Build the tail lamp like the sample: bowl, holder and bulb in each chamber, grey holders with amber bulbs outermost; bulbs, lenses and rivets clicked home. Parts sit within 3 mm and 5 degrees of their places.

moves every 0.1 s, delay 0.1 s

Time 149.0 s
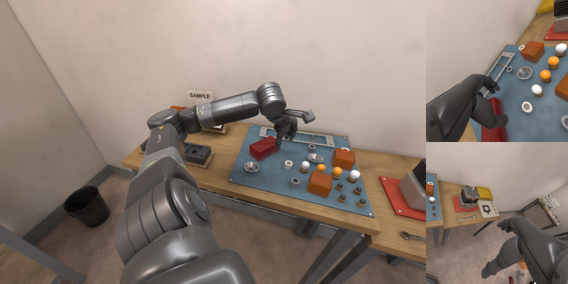C538 R599537249500600500593500537096t515488623i521606624m504606625r487607622l472604602e594520169 L561601373500600500426500433059t515491624i524416625m506416626r490460566l479460559e467574356 E569536

L558506486501503500500
L555508488500503500500
L544513490500503500500
L532515493
L516514496501501499500
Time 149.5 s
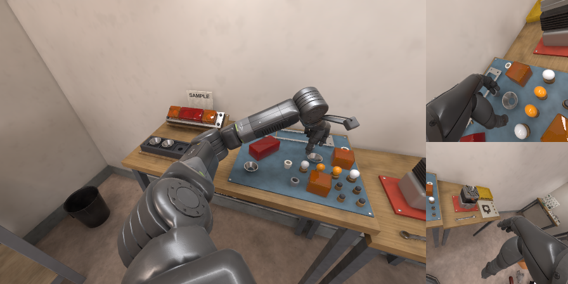C538 R598537249500600500593500537096t515488623i521606624m504606625r487607622l472604602e593520169 L584606369499600500423499436059t515491624i524416625m506416626r490460566l479460559e492586353 E569536

L505511498
L500507499
L499502499
hold
hold
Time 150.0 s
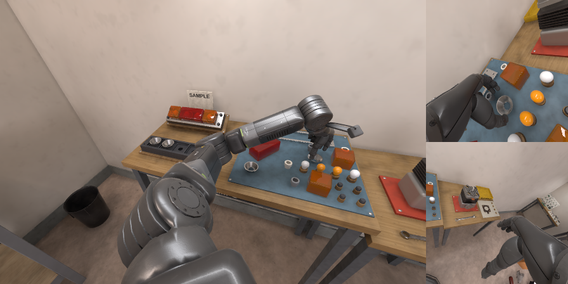C538 R598537249500600500593500537096t515488623i521606624m504606625r487607622l472604602e594520169 L586610368500600500423500436059t515491624i524416625m506416626r490460566l479460559e493588352 E569536

hold
hold
L498498498
hold
L498498498
hold
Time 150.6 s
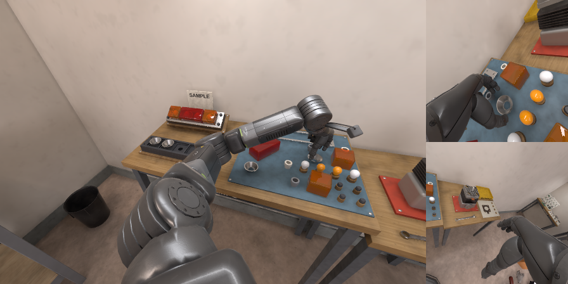C538 R598537249500600500593500537096t515488623i521606624m504606625r487607622l472604602e594520169 L586610368500600500423500436059t515491624i524416625m506416626r490460566l479460559e492588352 E569536

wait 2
L500505499
L500511499
L500513499
L500510499
L500506499
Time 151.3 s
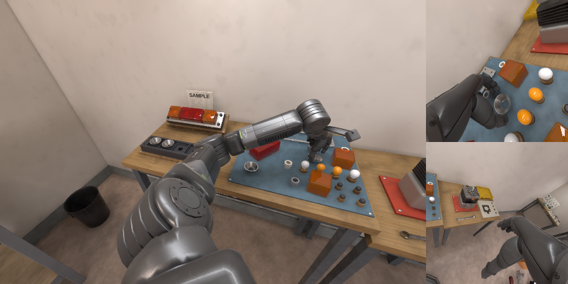C538 R598537249500600500593500537096t515488623i521606624m504606625r487607622l472604602e594520169 L586614368500600500423500436059t515491624i524416625m506416626r490460566l479460559e491590351 E569536

hold
L499500498
hold
Lt500494500i500505500m500505500
hold
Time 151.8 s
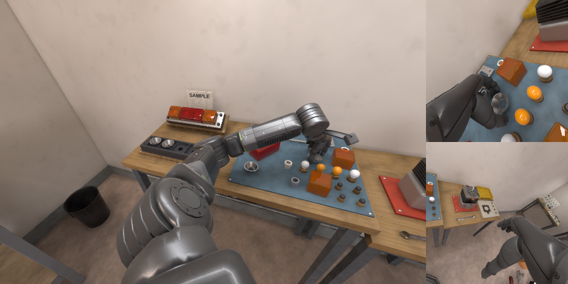C538 R598537249500600500593500537096t515488623i521606624m504606625r487607622l472604602e594520169 L586616368500600500423500436059t515490624i524416625m506416626r490460566l479460559e491590351 E569536

Li500505500m500505500
Lt500496500i500505500m500505500
Lt500496500i500505500m500505500
Li500505500m500505500
Lt500499500i499500500m500501500
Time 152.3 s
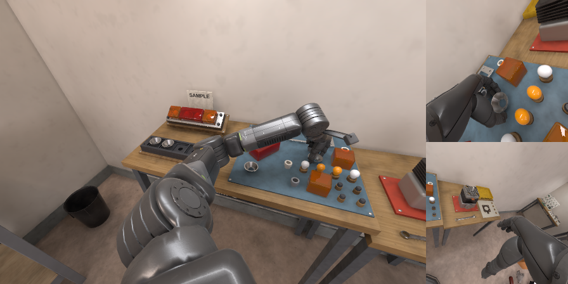C538 R598537249500600500593500537096t515488623i521606624m504606625r487607622l472604602e594520169 L586615368500600500423500436045t515484624i524424625m506424626r490460566l479460559e491590351 E569536

Lt500496500i500501500m500502499r500500499l500500499
L500492499m500501499r500500498l500500498
L500481499t500494499i500502499m500502499r500500497
L491472500i500503500m500503500l500500498
L475468503r500499498l500500498
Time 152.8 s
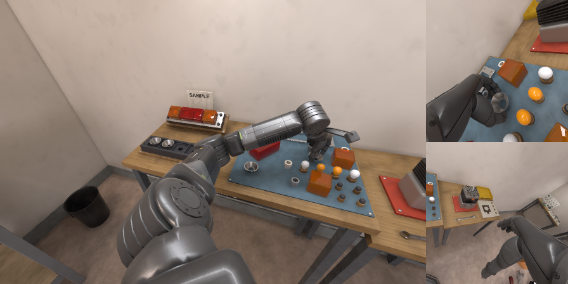C538 R598537249500600500593500537096t515488623i521606624m504606625r487607622l472604602e594520169 L586611368500600500423500436045t515484624i524424625m506424625r490460563l478460557e491588352 E569536

L458471506500499500500
L448480508500498500500
L443487508500497500500e439467508
L443491509500496500500t501495500r499499499e433451505
L447492508500496500500
